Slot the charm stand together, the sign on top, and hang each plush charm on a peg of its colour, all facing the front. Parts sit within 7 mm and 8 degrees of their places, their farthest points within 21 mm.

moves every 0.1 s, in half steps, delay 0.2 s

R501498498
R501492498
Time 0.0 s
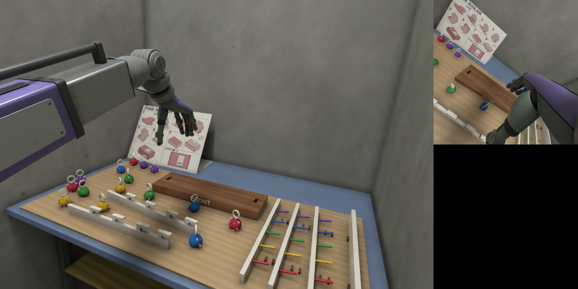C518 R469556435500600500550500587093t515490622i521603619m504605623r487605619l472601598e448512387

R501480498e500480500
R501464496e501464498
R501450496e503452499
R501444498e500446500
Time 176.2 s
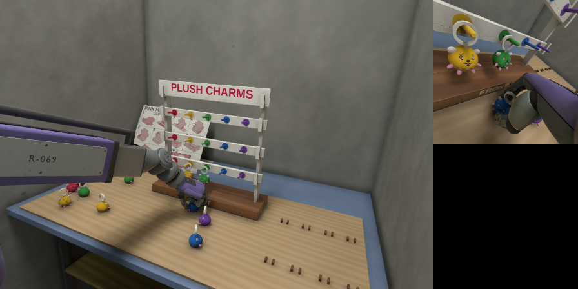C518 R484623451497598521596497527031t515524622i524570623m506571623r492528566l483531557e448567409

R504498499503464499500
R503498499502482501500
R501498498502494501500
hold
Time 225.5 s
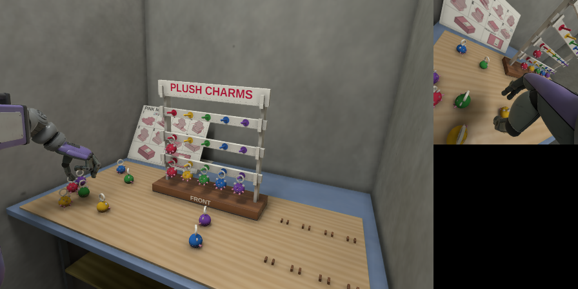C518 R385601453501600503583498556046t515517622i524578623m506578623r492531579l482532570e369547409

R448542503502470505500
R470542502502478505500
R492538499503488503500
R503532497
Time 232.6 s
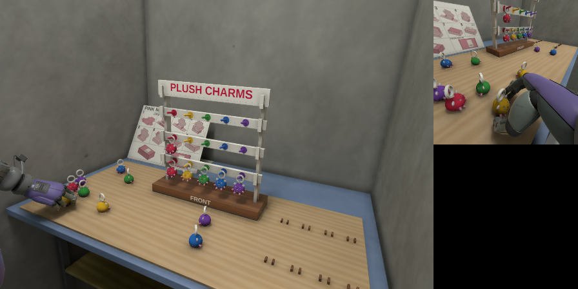C518 R371623452499582557600500501051t515515622i524580623m506581623r491532579l482532570e353573400

R502500505500508500500t500501500i500502500m500498500
R502500505500510500500t500504500i500498500m500495500
R503500503500510500500t501508500i500495500m500491500
Rt500510500i500491500m500490500
R500500500t500508500i500492500m500495500
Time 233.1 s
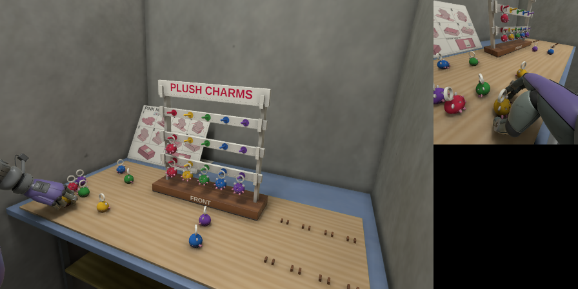C518 R371623453502582557600500496049t515516622i524581623m506579623r491532579l482532570e352573402

Rt500506500i500492500m500495500
Rt500497499r500500499
Rt501502498i499494499m500494498r500499496l501500498
Rt501506498i499494499m500493498l501499496
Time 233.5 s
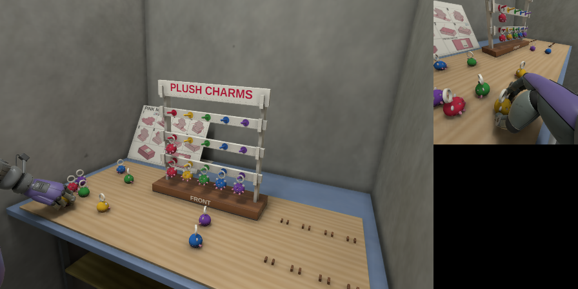C518 R371623453504582557600500494033t515523622i524572623m506572623r491532579l482532570e352573403

Rt501509498i499497499m500496499r501499496l502499496
Ri500496499m500495499r501499496l501499496
Rr500499496l501499496
Rr500499496l501499496
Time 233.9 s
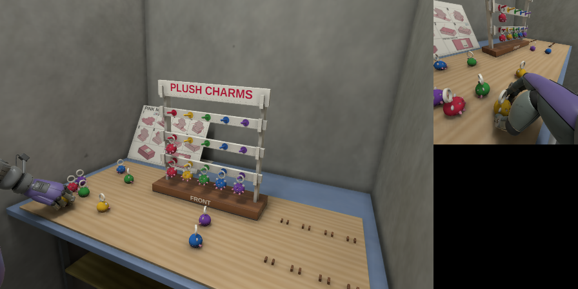C518 R371623453504582557600500494032t515521621i523568623m507568623r491531576l483532567e352573403

R503496499r500499496l501500496
R503484499r500499496l501500497
R504472499
R518464502500504500500r500499496l500500498
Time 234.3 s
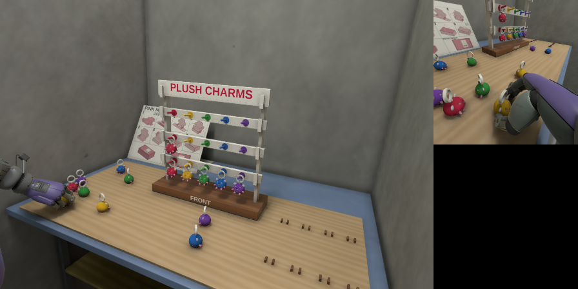C518 R371623453504582557600500494032t515521621i524568623m507568623r492530572l484530562e352573403

R536462506500506500500
R556464509500508500500r500499496l500500498
R571468510500508500500
R581468512500508500500
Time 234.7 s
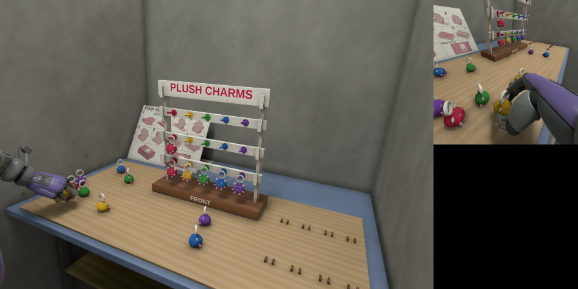C518 R375616454505582557600500491032t515521621i524568623m507568623r492529568l484531559e354567404

R585466511500510500500t500510499i499495500r500501497
R592462511500510500500t500511498m499495499
R595462508498508499500t501513497i499494499m499494498
R597460507498508499500r500500498
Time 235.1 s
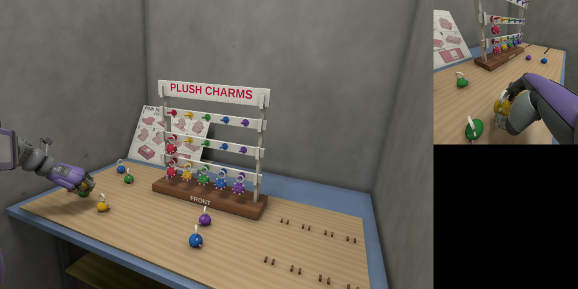C518 R391610456508583556599501485032t515521621i524568623m507568623r492528566l483530557e366561407

R599458507501508498500t501512497m500493498
R599456507501506498500
R602458506498506499500
R602456506
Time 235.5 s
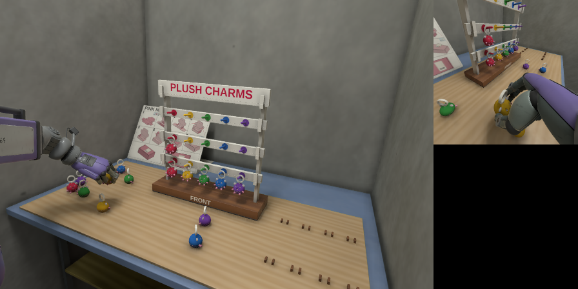C518 R412601458511583554598501480031t515522622i524569623m506568623r492529565l483531557e382554410

R601456504500504500500
R599456503500504500500
R601456504501504498500
R601456504499504497500
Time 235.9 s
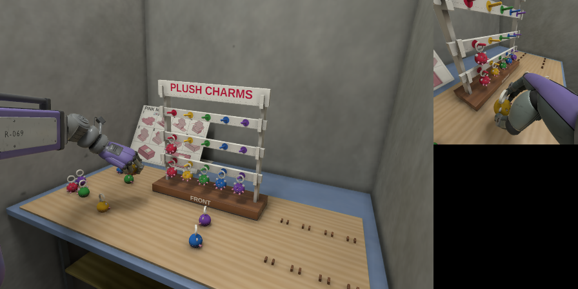C518 R436591459512584553597501477031t515522622i524568623m506568623r492529565l483531557e402545412

R601456502498504499500
R599456501
R595458502500502500500
R574468507
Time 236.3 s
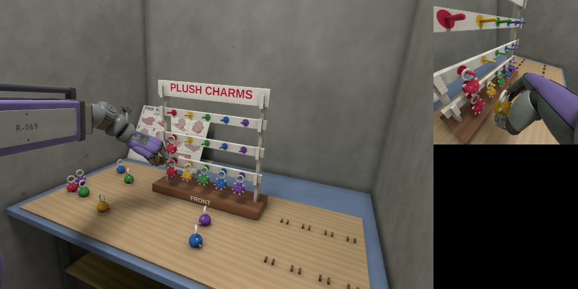C518 R454583460513585551597501475031t515522622i524568623m506568623r492529565l483531557e415539414

R552482514
R532494522
R520502526t500507498i500496499m500495498
R509502516
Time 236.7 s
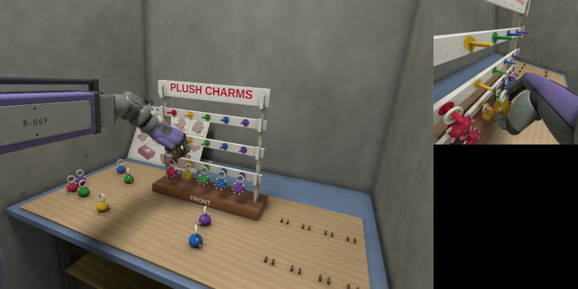C518 R471577463513585551597501474031t515522622i524568623m506568623r492529565l483531557e429534418

R503500503
hold
hold
hold
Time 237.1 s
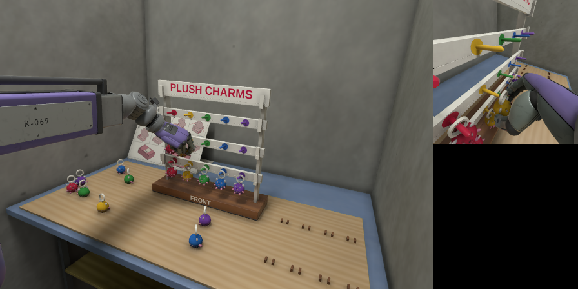C518 R473578466513585551596501474032t515521621i524568623m506568623r492529565l483531557e430535421

R506502513497500501500
R510506525496500501500
R514508533496500501500
R515508531
R512508521
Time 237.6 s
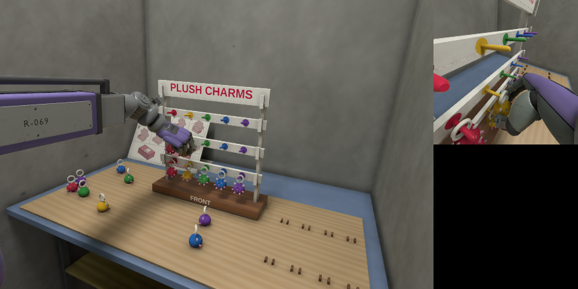C518 R474579469513586549596501474032t515521621i524568623m506568623r492529565l483531557e432535426

R507508511500500500500t501507499i499497500m500497499
R503504503t500502500i500499500m500499500r500500499
Rt500499500i500501500m500501500r500500501l501500500
Rr499500500l500500499
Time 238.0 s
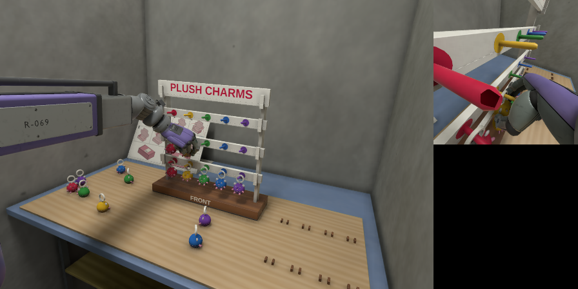C518 R476581473513587548596501474032t515521621i524568623m506568623r492529565l483531557e434537430

Rt500499500r500500499l499500500
Rr500500499l500500501
Rt500499500i500501500m500501500l500500501
Rt500499500i500502500m500502500
hold
Ri500503500m500503500r500500503l500500502
Rt500501500i500503500m500504500r499501506l500501508
